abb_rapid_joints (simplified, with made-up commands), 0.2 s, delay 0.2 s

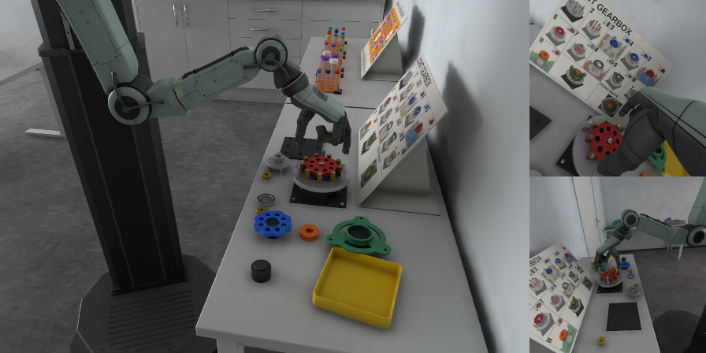R joints -73 8 107 -6 -78 9, 237 520 126, 0 0 -100, 44 90 0, 64, tips 20 0 149, 20 112 150, 8 52 90, -14 48 80. Torso joints 730. Base. Camera 1046 167 603, -81 20 -54, 25 97 -2
MoveAbsJ [-73.3,7.8,107.0,-5.7,-78.2,8.6], v10, fine, tool0;
g_MoveTo 63.6;
Set_thumb [19.7,-0.3,148.8];
Set_index [19.7,112.4,150.0];
Set_middle [7.7,52.5,89.7];
Set_ring [-13.6,48.4,79.8];
Set_torso [730.0];
Set_base [0.0,0.0,0.0];

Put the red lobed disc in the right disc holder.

MoveAbsJ [-73.2,6.5,102.9,-5.7,-72.8,9.1], v100, fine, tool0;
g_MoveTo 64.2;
Set_thumb [19.8,-0.9,148.5];
Set_index [19.8,112.5,150.0];
Set_middle [7.7,52.1,90.0];
Set_ring [-13.6,48.7,80.2];
Set_base [-0.1,0.0,0.0];
